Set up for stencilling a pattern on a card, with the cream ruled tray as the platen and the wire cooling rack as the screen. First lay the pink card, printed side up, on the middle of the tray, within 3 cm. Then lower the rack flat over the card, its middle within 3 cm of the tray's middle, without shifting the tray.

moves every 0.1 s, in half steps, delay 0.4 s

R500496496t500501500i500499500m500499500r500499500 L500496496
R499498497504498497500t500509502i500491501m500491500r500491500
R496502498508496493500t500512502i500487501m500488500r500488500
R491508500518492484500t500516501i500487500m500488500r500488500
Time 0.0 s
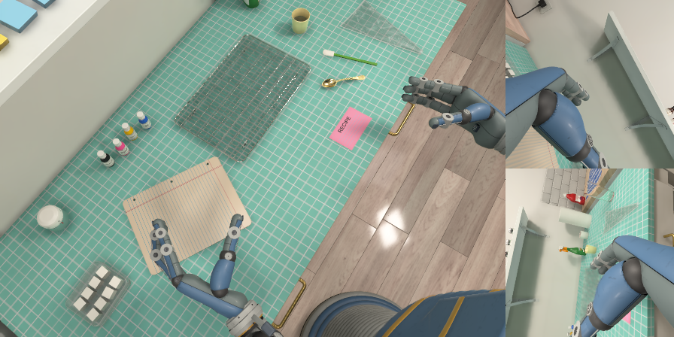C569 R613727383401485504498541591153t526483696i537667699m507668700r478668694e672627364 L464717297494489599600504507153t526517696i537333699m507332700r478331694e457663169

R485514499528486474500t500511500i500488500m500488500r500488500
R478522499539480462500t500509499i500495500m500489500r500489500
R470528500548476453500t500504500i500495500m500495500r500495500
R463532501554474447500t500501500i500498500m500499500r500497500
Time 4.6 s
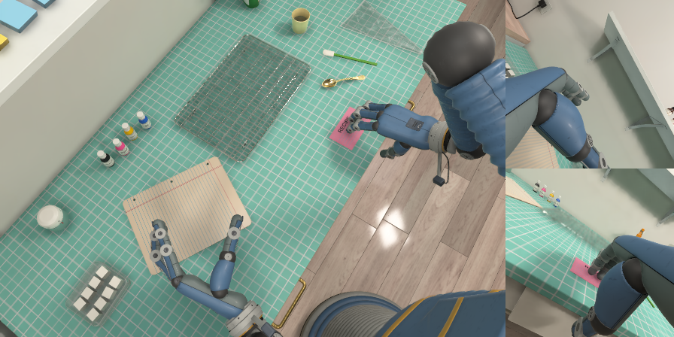C569 R589780381472593523423464553116t526505698i537645700m507648699r478646694e590638351 L464717297494489599600504507153t526517696i537333699m507332700r478331694e457663169

R553502461m500492500
R553502461i500499500
R552502462m501492500
R550502463
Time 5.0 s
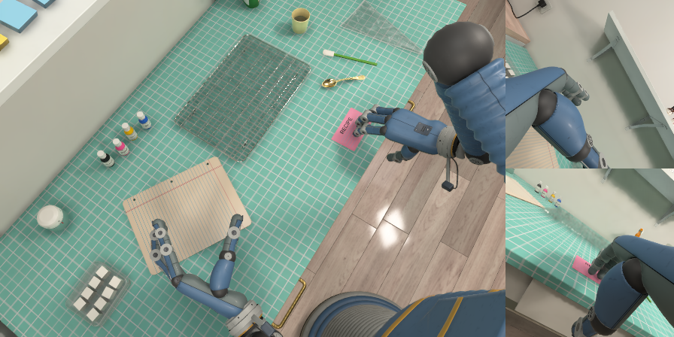C569 R597781376472593523423464552116t526505698i537645699m507648700r478646694e593641355 L464717297494489599600504507153t526517696i537333699m507332700r478331694e457663169

R541502470
R530502478
R518500487m500493500
R508496493
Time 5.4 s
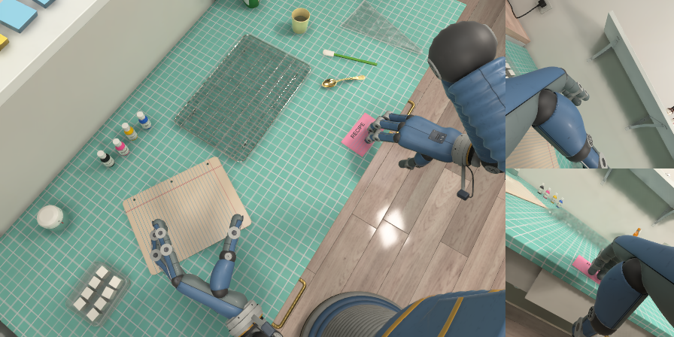C569 R605780371472593524423463552114t526505698i537645699m507646699r478646694e598645359 L464717297494489599600504507153t526517696i537333699m507332700r478331694e457663169

R503488495m500498500
R501482494
R500480496m499500500
R502482496m500503500
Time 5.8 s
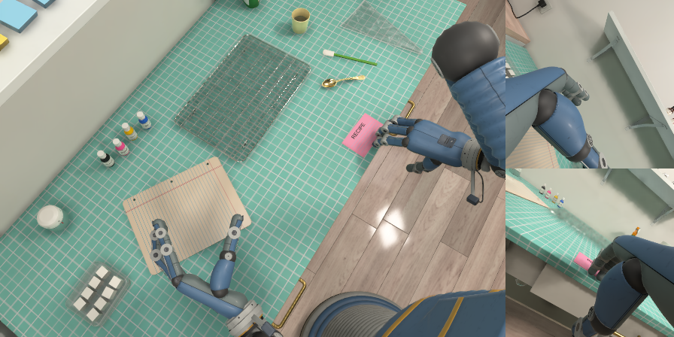C569 R608780368472593523423464553113t526505698i537645699m507643699r478646694e600647360 L464717297494489599600504507153t526517696i537333699m507332700r478331694e457663169

R501488498
Rm500503500
hold
hold
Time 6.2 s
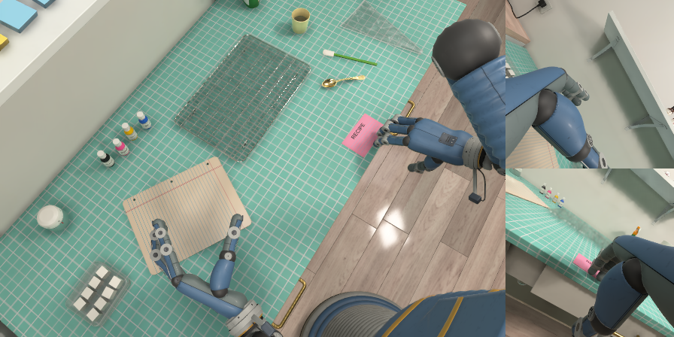C569 R609778368473594522423466553113t526505698i537645699m507643699r478646694e599644359 L464717297494489599600504507153t526517696i537333699m507332700r478331694e457663169

R491492504t500503500i500495500m500496500r500496500
R477488513t500511500i500487500m500488500r500488500e471478478
R455480528t500511500i500487500m500488500r500488500
R438474539t500511500i500487500m500488500r500488500
R431478542t500510500i500488500m500488500r500488500
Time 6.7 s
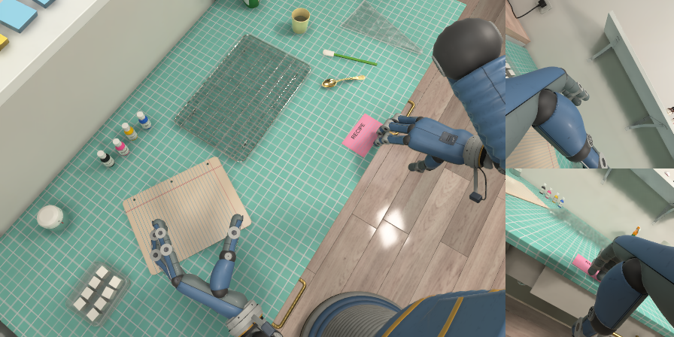C569 R609778368473594522423466553114t526505698i537644699m507644699r478645694e598643358 L464717297494489599600504507153t526517696i537333699m507332700r478331694e457663169

R439488537t500509500i500488500m500488500r500488500
R462506525t500509500i500495500m500495500r500490500
R480520512t500509500i500496500m500495500r500495500
R496522503t500500499m500499500r500497500
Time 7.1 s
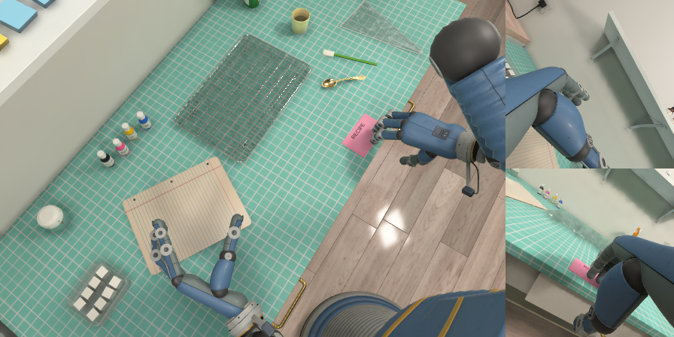C569 R600775374473594521423466553085t526518698i537628700m507630700r478630694e592635352 L464717297493489599600504507153t526517696i537333699m507332700r478331694e457663169

R501516498t501506499i500493499m500495499
R508508493t500499500i500501500m500500501
R514506487t500508500i500496500m500498500
R527506480t501514498i500492499m500496499
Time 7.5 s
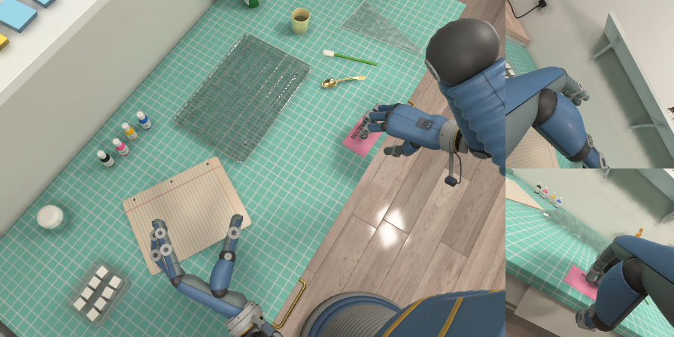C569 R593777378474594521422466553064t526529698i537619700m507620700r478619694e590635350 L464717297494489599600504507153t526517696i537333699m507332700r478331694e457663169

R537506474t501517497i500489498m500493498
R544506469t500510498i500490498m500494499
R548506467t499490502i500500501m500501501
R539506471i500502501m500502502
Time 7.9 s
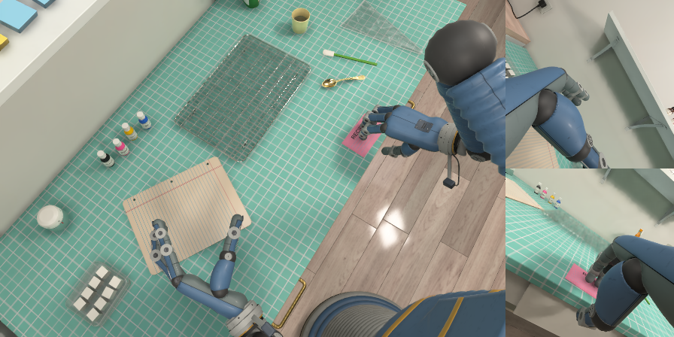C569 R594778378472593523423464553060t527533698i537618700m507620700r478618694e591637352 L464717297493489599600504507153t526517696i537333699m507332700r478331694e457663169

R530506478m500502501
R517500486
R509494491m500496500
R506488494501500503500t500499500m500495499e496502498
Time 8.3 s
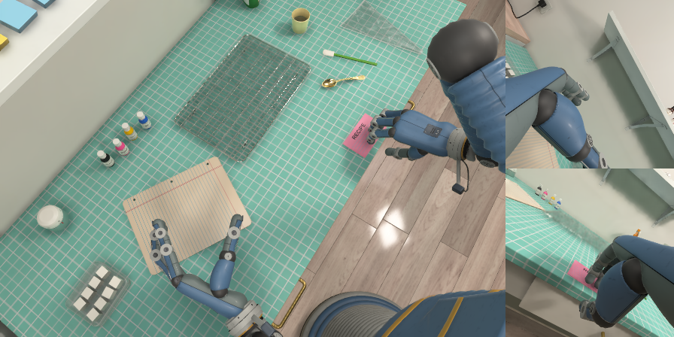C569 R600778374471593523423463553052t527539697i537617700m507618699r478618694e595641356 L464717297494489599600504507153t526517696i537333699m507332700r478331694e457663169

R503486495507498513500i500498500m500496500
R505492496517498527500i500499500m500499500
R505500496525498538500
R507506499525500541500
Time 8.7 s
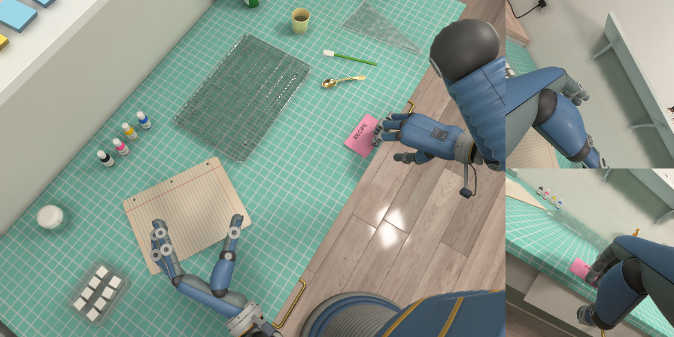C569 R603777372472593523423464553059t527533698i537618700m507618700r478618694e596641356 L464717297494489599600504507153t526517696i537333699m507332700r478331694e457663169

R507508499521500537500e611586560
R505506498517498532500e637554554
R504504497516498529500e659540548
R504506497516498529500e672542539
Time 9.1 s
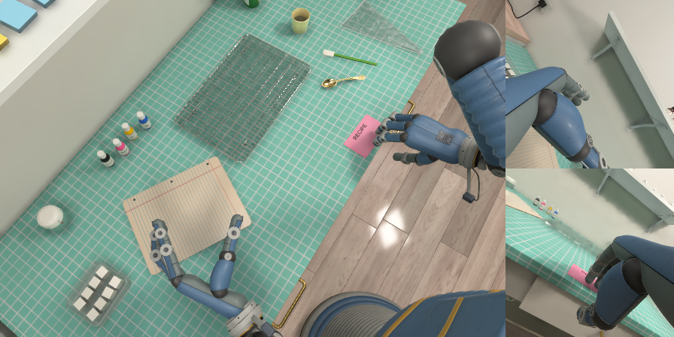C569 R602776372458585532429447547058t526533698i537617700m507617700r478618694e607656366 L464717297494489599600504507153t526517696i537333699m507332700r478331694e457663169

R504506497517498532500e672554527
R503508499519498533500e664568516
R503506499516498529500e633566502
R504504500513498523500e605554496
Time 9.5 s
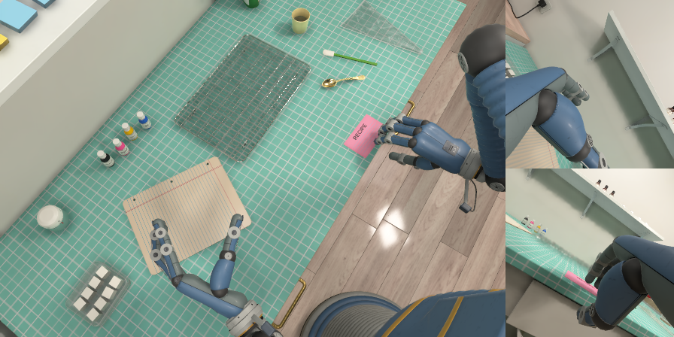C569 R602777373443571541441430540058t526532698i537617700m507617700r478618694e633666375 L464717297494489599600504507153t526517696i537333699m507332700r478331694e457663169

R503498499508496514500
hold
hold
hold
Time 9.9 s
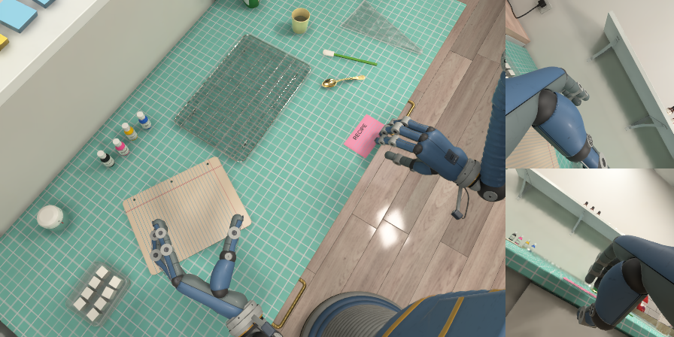C569 R601778374432554549455416531058t526532698i537617700m507617700r478618694e658678376 L464718297494489599600504507153t526517696i537333699m507332700r478331694e457663169

hold
R498494499496500495500e506478501
R495490502492502489500e513454500 Le501506503
R492484502487502482500e513428498
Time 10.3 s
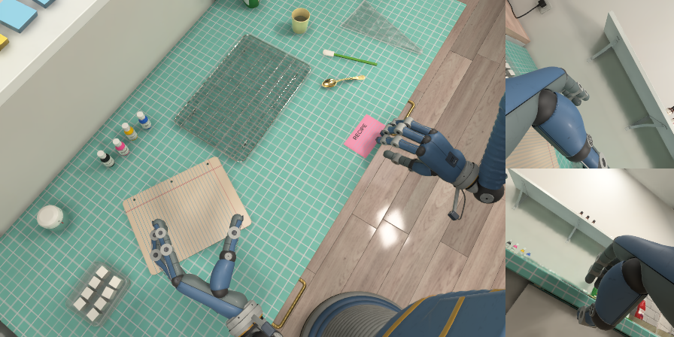C569 R601778374428550549459413528058t526532698i537617700m507617700r478618694e661679376 L464717297494489599600504507153t526517696i537333699m507332700r478331694e457663169

R489482503486500476500e492410498
R487482502484500475500
R484480505483500473500
R480478507480502466500
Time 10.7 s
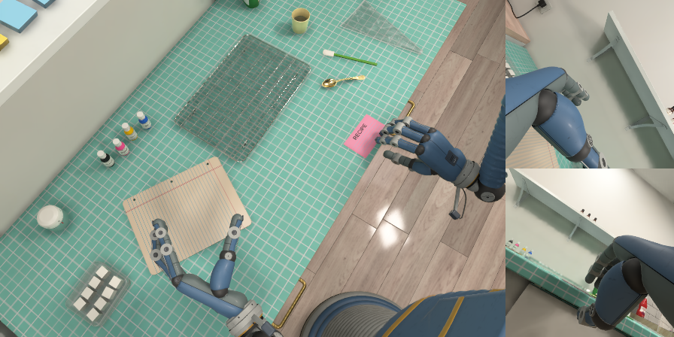C569 R601778374431554547455416531058t526532698i537617700m507617700r478618694e663673376 L464718298494489599600504507153t526517696i537333699m507332700r478331694e457663169

R478474511478502461500
R475472512476502457500
R478474511475502454500
R481484510478504461500
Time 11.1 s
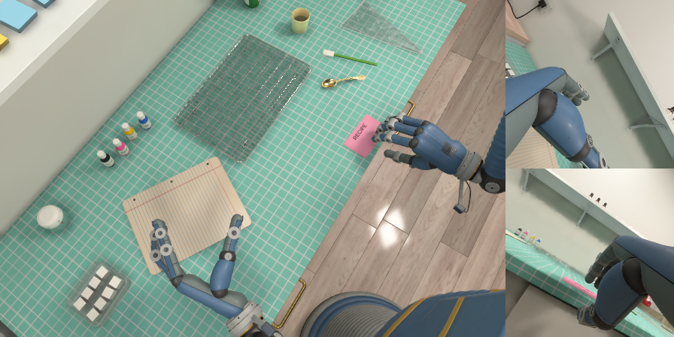C569 R599776375441570540442428539058t526532698i537617700m507617700r478618694e654654375 L464717297494489599600504507153t526517696i537333699m507332700r478331694e457663169

R485496508484504466500
R491512504491502479500
R495520502495500488500
R500520500499500497500
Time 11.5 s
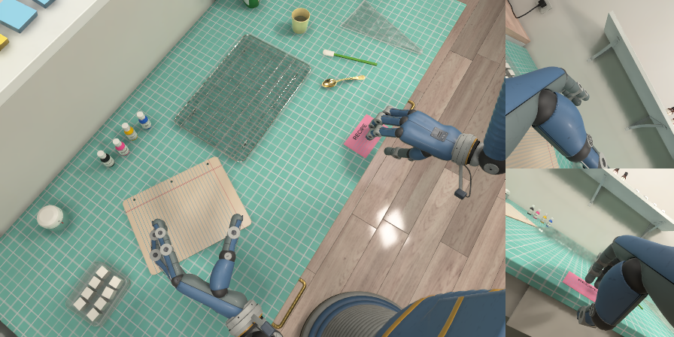C569 R596774377464590525426456550058t526532698i537617700m507617700r478618694e632627364 L463717297493489599600504507153t526517696i537333699m507332700r478331694e457663169

R501516498
R507510492m500501500
R510508490m500501500
R520508484
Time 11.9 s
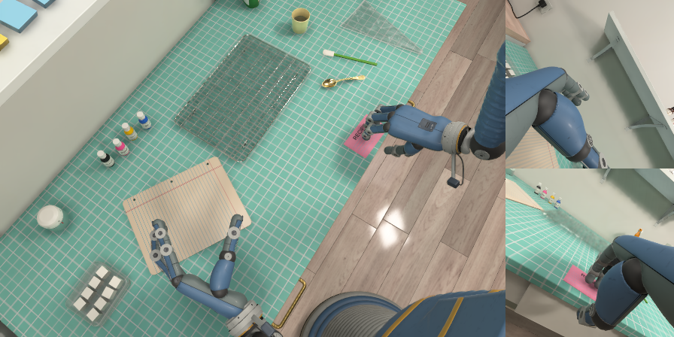C569 R595777378474594521422466553058t526532698i537617700m507617700r478618694e625622361 L464717297494489599600504507153t526517696i537333699m507332700r478331694e457663169

R529506477
R539506471
R540504469i500496499m500496500
R534504475
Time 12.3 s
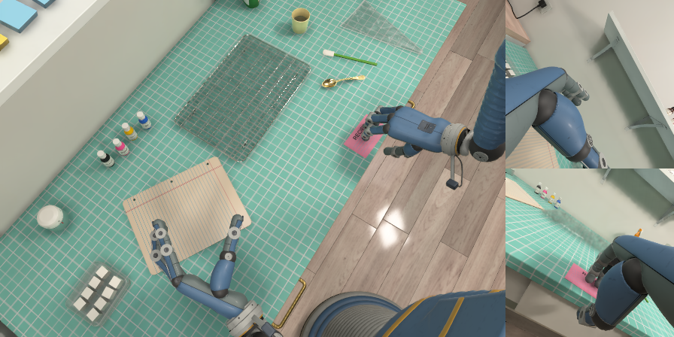C569 R596778377472593522423464553060t526532698i537619700m507619699r478618694e627625362 L464717297493489599600504507153t526517696i537333699m507332700r478331694e457663169

R527504480i500496499m500495500
R514500487m500494499
R509496491
R506490494501500503500m500493499
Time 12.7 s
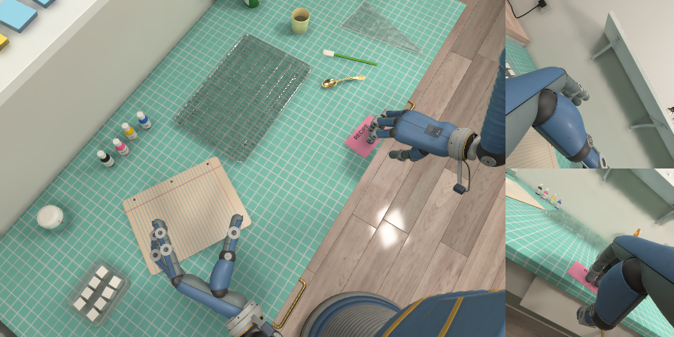C569 R601778373472593523423464553061t526532698i537619700m507621700r478618694e630627364 L464717297494489599600504507153t526517696i537333699m507332700r478331694e457663169

R505486496508500511500i501499500
R502490496516498525500i500501500m500499500
R502500496523498537500m500503500
R504510497527498547500
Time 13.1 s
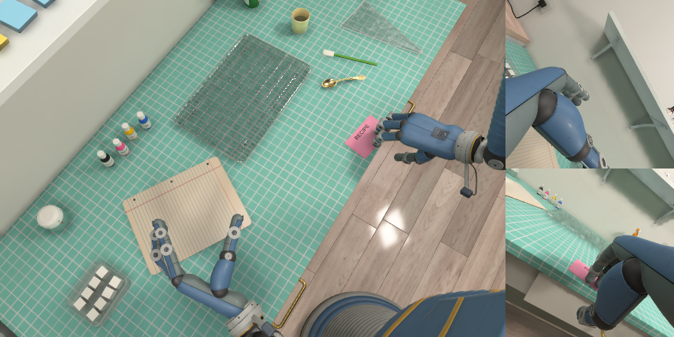C569 R603777372472593522423464553058t526532698i537616699m507617699r478618694e631626364 L464717297494489599600504507153t526517696i537333699m507332700r478331694e457663169

R505514498530498550500
R507512499531498548500
R505510498526500544500
R504508497524500540500e629622497
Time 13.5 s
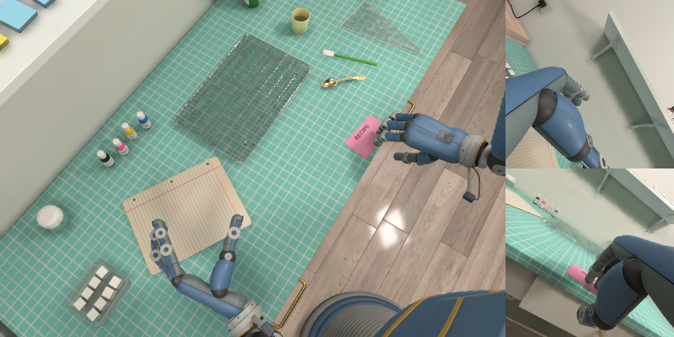C569 R603776372459586531429448548058t526532698i537616699m507616699r478618694e645642372 L464717297494489599600504507153t526517696i537333699m507332700r478331694e457663169

R501508498519498533500e620600485 Le501500507
R504506500513498526500e603578478
R506502501508498515500
hold
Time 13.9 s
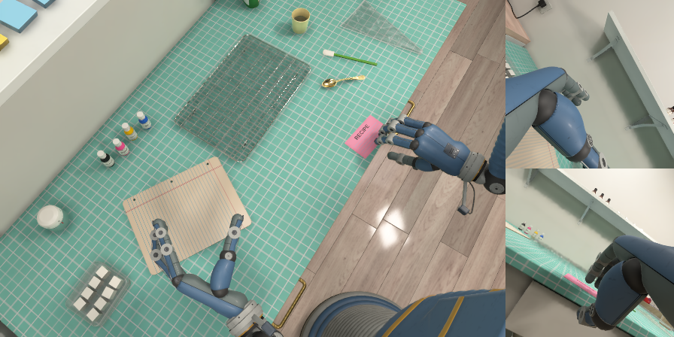C569 R602778373436561545449421534058t526532698i537617699m507617699r478618694e668668375 L464717297494489599600504507153t526517696i537333699m507332700r478331694e457663169

hold
hold
hold
R498492499498500495500t500497500i500503500m500503500r500503500e514486496
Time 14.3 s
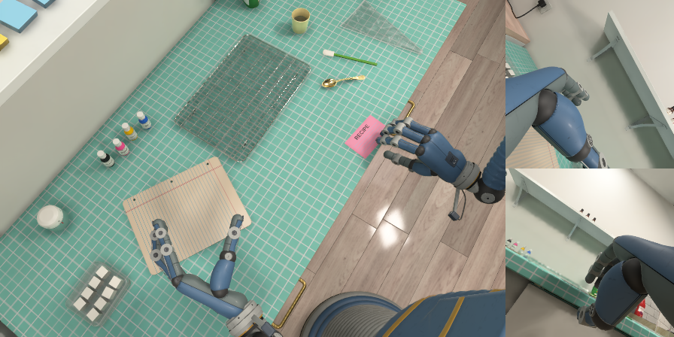C569 R602779374429550550459413528058t526532698i537617699m507617699r478618694e681679372 L464717297494489599600504507153t526517696i537333699m507332700r478331694e457663169

R495490502496500491500t500489500i500512500m500512500r500512500e515468497
R486482504490500485500t500481500i500520500m500519500r500517500e479438505 Le501498507
R484480505486500479500t500478500i500522500m500520500r500519500e438416514
R477476508483500473500t500484500m500515500r500515500
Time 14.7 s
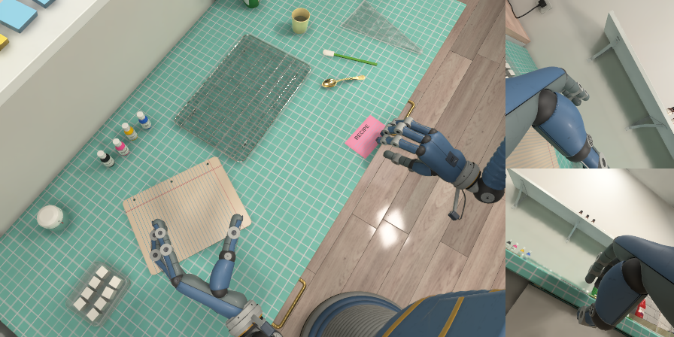C569 R602778374429550549459414529058t526532698i537617699m507617699r478618694e682678372 L463717297494489599600504507153t526517696i537333699m507332700r478331694e457663169

R474472513481502467500i500507500
R474470515480502466500
R474470515481502464500
R474470515481502464500
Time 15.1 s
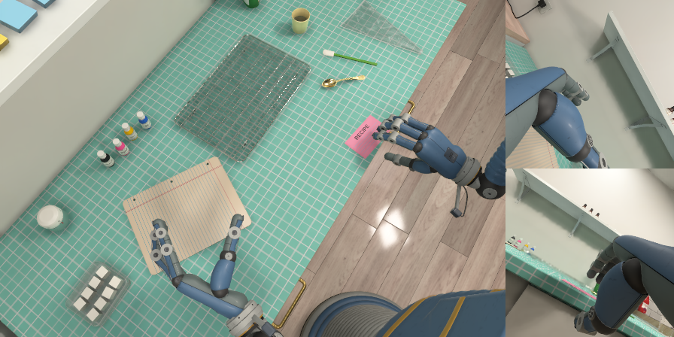C569 R600777375434560545450420534102t526511698i537640699m507638699r478638694e674664373 L464717297493489599600504507153t526517696i537333699m507332700r478331694e457663169

R474470515481502464500
R474472515481504464500
R474478515482502465500
R476492514486502472500
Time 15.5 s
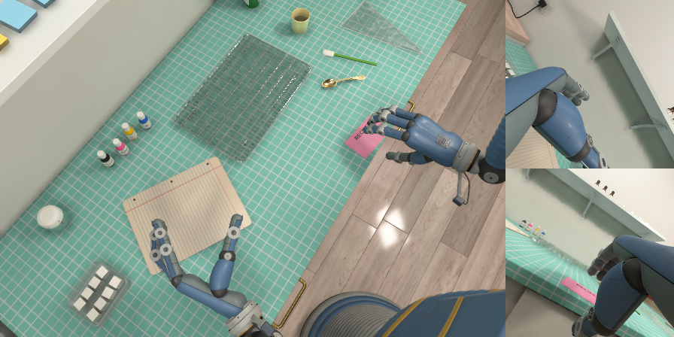C569 R595774377451580534434440545112t526506698i537643699m507643699r478644694e654639371 L464717297494489599600504507153t526517696i537333699m507332700r478331694e457663169

R480510512490502481500
R485526508497502489500
R490538506
R495538502
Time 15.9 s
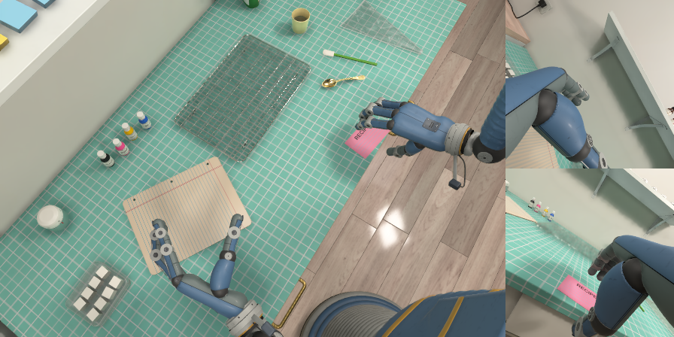C569 R592771380467591524425459551112t526506698i537643699m507644699r478644694e637618361 L464717297493489599600504507153t526517696i537333699m507332700r478331694e457663169

R498530499502500501500
R500520496
R499510497
R501506494
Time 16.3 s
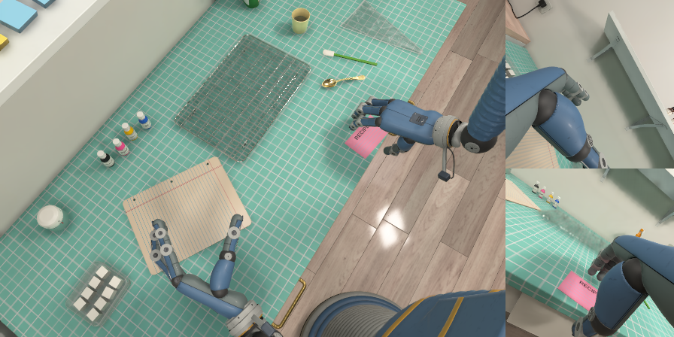C569 R589778382474594521422466553112t526506698i537644699m507644699r478644694e632621361 L464717298493489599600504507153t526517696i537333699m507332700r478331694e457663170

R504504493
R510502490
R519502485
R527500480m501497501
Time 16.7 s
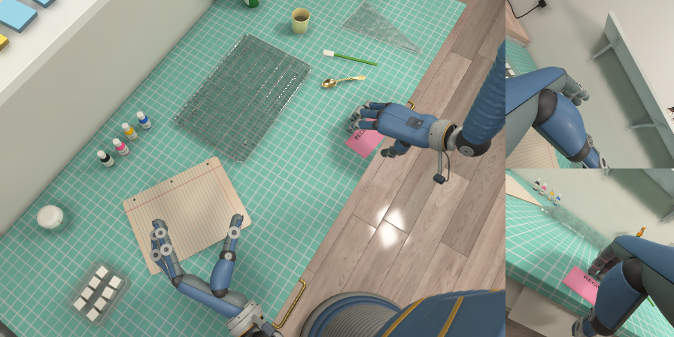C569 R589780382473594522423465553112t526506698i537644699m507644699r478644694e632625363 L464717297494489599600504507153t526517696i537333699m507332700r478331694e457663169

R530500478m501496501
R530500478m501495501
R529500477
R524500481m500494500
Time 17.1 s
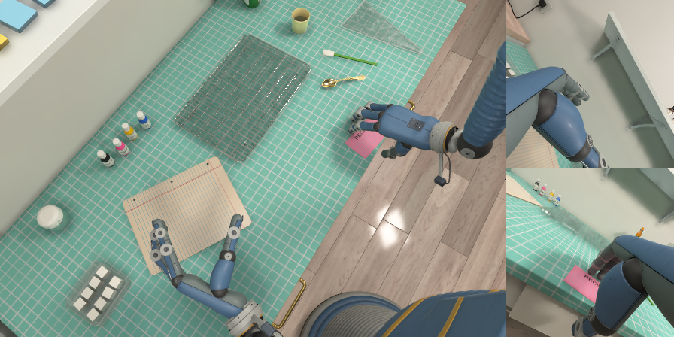C569 R591781381473594523423465553113t526506698i537644699m507647699r478644694e633626364 L463717297494489599600504507153t526517696i537333699m507332700r478331694e457663169

R520502484m500494500
hold
Rm500494500
R506498494
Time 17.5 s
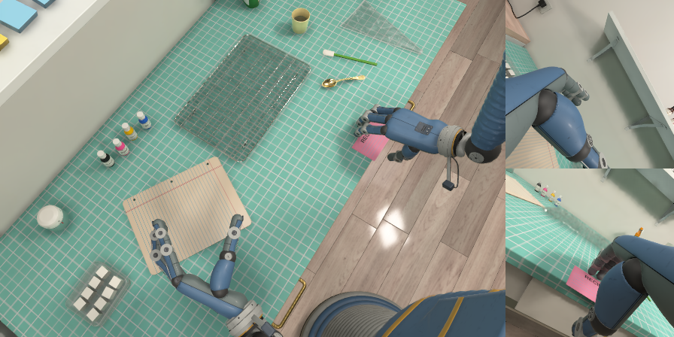C569 R596781377472593523423464553113t526506698i537644699m507646700r478644694e636626365 L464717297494489599600504507153t526517696i537333699m507332700r478331694e457663169

R505494496m500493499
R502488496
R499480497
R499476497
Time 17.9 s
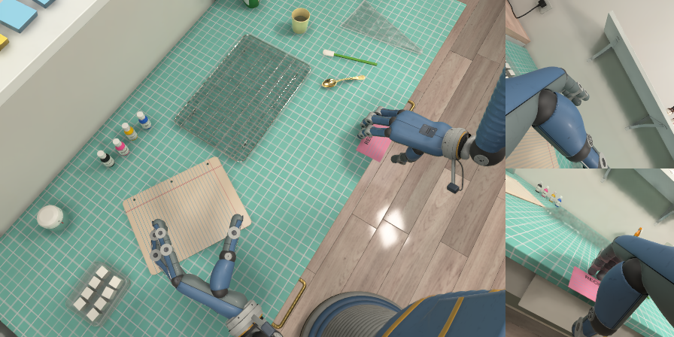C569 R597781376472593523423464553113t526506698i537644699m507645700r478644694e636627365 L464717297494489599600504507153t526517696i537333699m507332700r478331694e457663169

R499476497m500503500
R499484497m500504500
R499490497
Rm500502500
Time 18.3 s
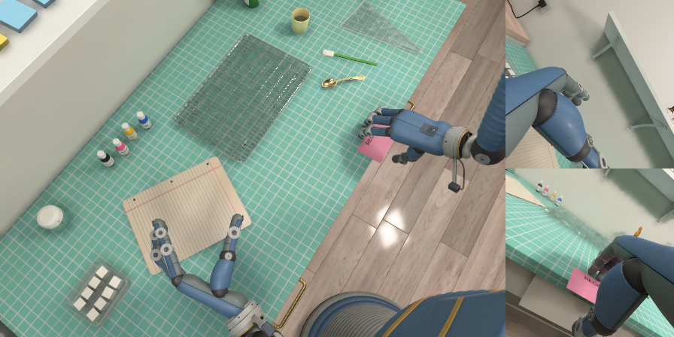C569 R597779376473594522423465553110t526506698i537644699m507639699r478644694e635623363 L464717298494489599600504507153t526517696i537333699m507332700r478331694e457663169

hold
hold
Rt500501500i500498500m500499500
R504498497503500506500t500510500i500489500m500491500r500491500
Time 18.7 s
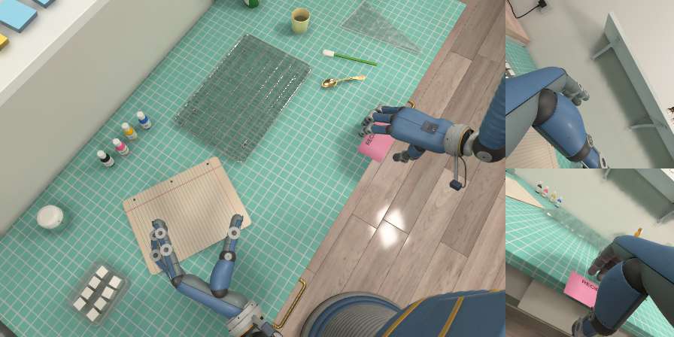C569 R597777376474594522422466553112t526506698i537644699m507643699r478644694e635621362 L464717297494489599600504507153t526517696i537333699m507332700r478331694e457663169

R507500495508500511500t500512500i500487500m500488500r500488500
R513502493514498521500t500512500i500487500m500488500r500488500e563568539
R517504493520498531500t500510500i500488500m500488500r500488500
R522506494524498540500t500510500i500488500m500489500r500488500
R524508493526500544500t500509500i500488500m500489500r500488500
R524510493526500544500t500509500i500489500m500489500r500488500
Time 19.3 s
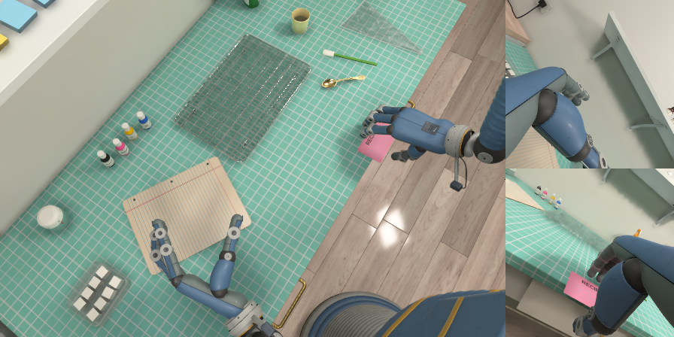C569 R598777376468591525424460551088t526517698i537631699m507631699r478633694e640626365 L463717297494489599600504507153t526517696i537333699m507332700r478331694e457663169

R523510492526498544500t500509500i500489500m500489500r500487500
R520508493524498540500t500510500i500496500m500490500r500494500
R519506494521498537500t500510500i500496500m500496500r500495500
R516506495516498529500t500499500i500499500m500501500e599596481 Le500504504
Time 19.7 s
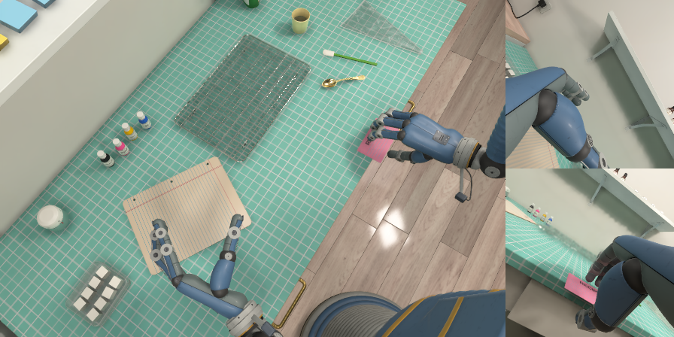C569 R600778376450579536435438544064t526527698i537617699m507619699r478619694e660649373 L464717297494489599600504507153t526517696i537333699m507332700r478331694e457663169

R514504496513498523500t500505499i500494500m500498500e586572476
R511500497508498515500t500504500i500498500m500498500e567550477
Rt501509499i500498500m500499500e537524486
Rt500501500i500501500m500499500
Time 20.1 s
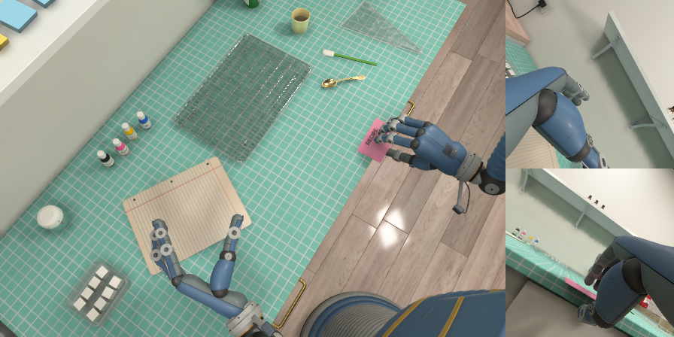C569 R602778376434558547451419533044t527539698i537609699m507609699r478609694e681672372 L464717297494489599600504507153t526517696i537333699m507332700r478331694e457663169

Rt500503500i500498500
Rt500508499i500495499m500497500
Rt499499500i500501500m500500501
Rt499502500i500497500m500496500r500494500
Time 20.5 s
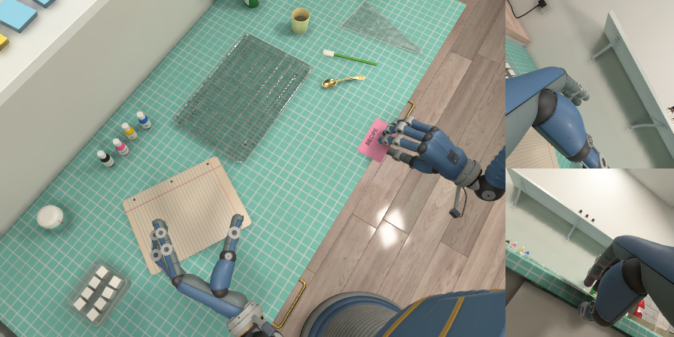C569 R603779376428550549459413528037t527544697i537606699m507608699r478608694e691678369 L464717297494489599600504507153t526517696i537333699m507332700r478331694e457663169

Rt499501501m500495500
R501496498t500502501r500494500
Rt500503500i500496500m500495500r500494500
Rt500504500m500495500r500494500
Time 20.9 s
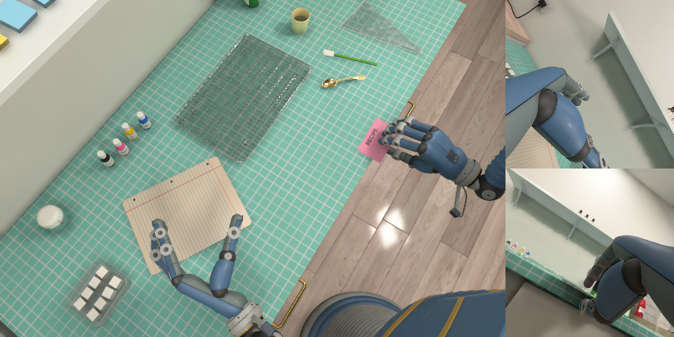C569 R603779376428550549459413528032t527547697i537604699m507606700r478608694e690678369 L464717297494489599600504507153t526517696i537333699m507332700r478331694e457663169

Rt500505500i500496500m500495500r500494500
Rt500504500i500496500m500495500r500494500
Rt500504500i500496500m499495500r500494500
Rt500504500i500496500m499495500r500494500
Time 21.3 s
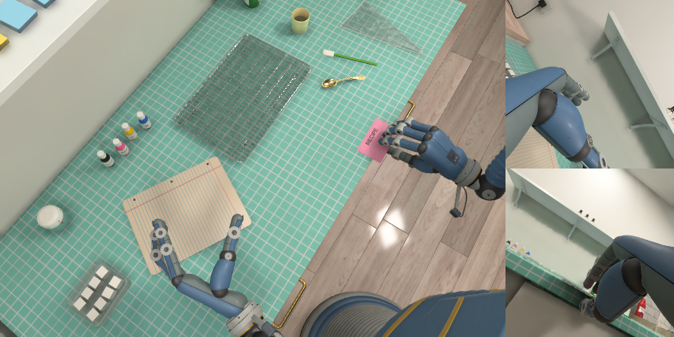C569 R603779376428550548458414528024t526549698i537599699m508599699r478599694e690677369 L464717297494489599600504507153t526517696i537333699m507332700r478331694e457663169

Rt500504500i500496500m500495500r500494500
Rt500505500i500496500m500495500r500494500
Rt500505500i500496500m501500500
Rt500505500i500496500r500498499
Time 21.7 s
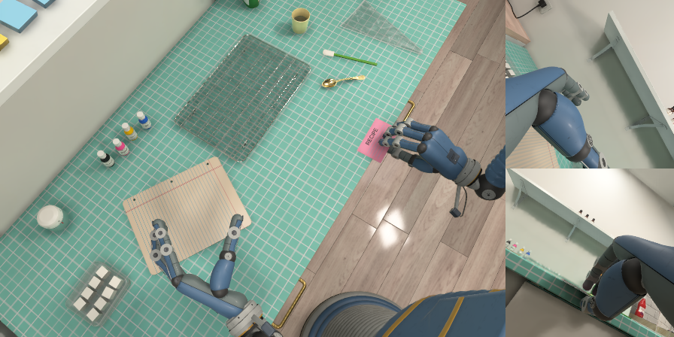C569 R603779376428550548459414528013t527555698i537595699m507593699r478591694e690677369 L464717297494489599600504507153t526517696i537333699m507332700r478331694e457663169

Rt500499500i500495500m500501499
Rt500503499i500498499m500497499r500499499
Rt500508497i500496498m500496499
Rt501514495i500494497m500495498r500499499
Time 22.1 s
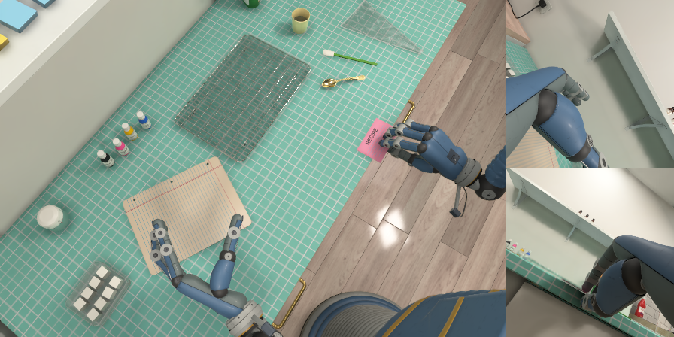C569 R603779376428550549459413528005t527560698i537590700m507590700r478585694e690677369 L464717297494489599600504507153t526517696i537333699m507332700r478331694e457663169

Rt501512496r500498499
R502496496t501509497i500493497m500495498
R502494496t501507498r500499500e509500496
R502488496e517494493
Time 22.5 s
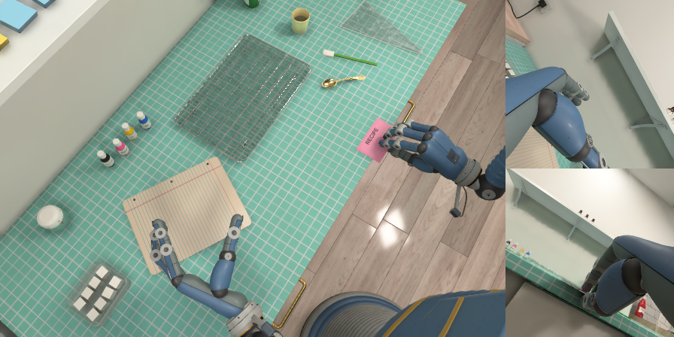C569 R603778376428550549459413528001t527563697i537589700m507590699r478585693e690677369 L464717297494489599600504507153t526517696i537333699m507332700r478331694e457663169

R502476496e519482494
R499460497e503466499 Le502504505
R493444501e473450508
R482434508
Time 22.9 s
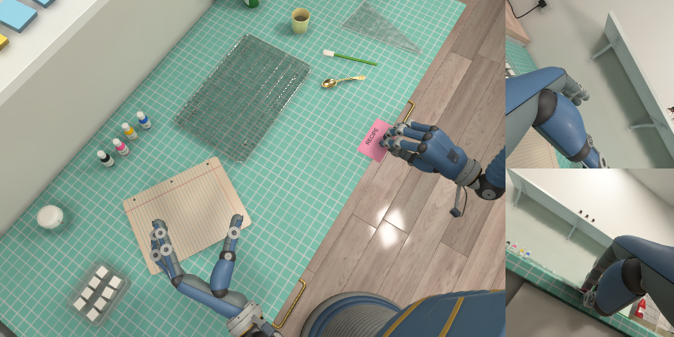C569 R603778376428550549459413528000t527565696i537589699m507589699r478583693e692677368 L464717297494489599600504507153t526517696i537333699m507332700r478331694e457663169

R468428517
R459430525
R452438529
R455450528
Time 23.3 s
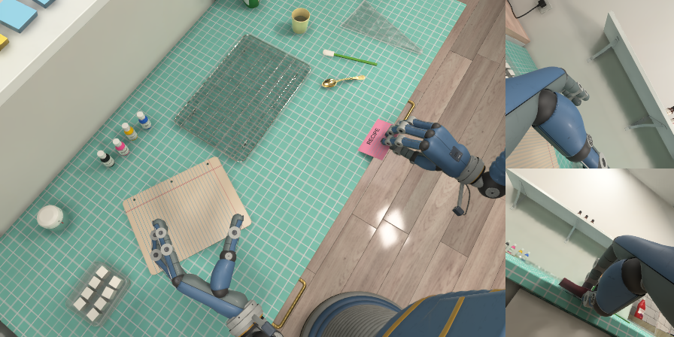C569 R603772376428551548458414529000t527565696i537589699m507588699r478583693e688668370 L464717297493489599600504507153t526517696i537333699m507332700r478331694e457663169

R466464520504502502500
R480476512
R492486502
hold
